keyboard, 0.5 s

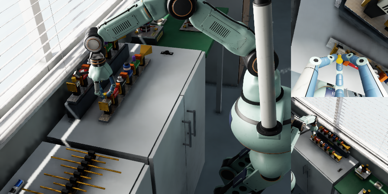R -247 893 1289, 0 100 1, 35 -1 94, 12, tips 0 -14 146, 12 7 146, -13 7 146. Base. Camera 1002, -5 58 81, 100 9 0

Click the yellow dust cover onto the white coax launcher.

> d2 f11 x12
